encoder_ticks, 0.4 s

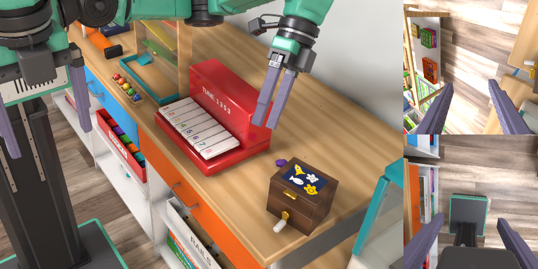R joints 133 16 -96 88 131 -98 72, 417 5 409, 0 0 -100, 0 -100 0, 80. L joints 8 74 20 104 110 -97 37, 436 352 296, 25 -54 -80, -22 77 -60, 52. Torso joints 755. Camera 874 -74 766, -64 43 -64, 55 83 1
3558,2228,955,3046,3537,938,2873,80,2140,2891,2279,3231,3295,947,2473,52,755

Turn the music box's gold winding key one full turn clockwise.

3557,2227,955,3044,3536,938,2872,80,2322,2834,1963,3147,3210,978,2497,36,755
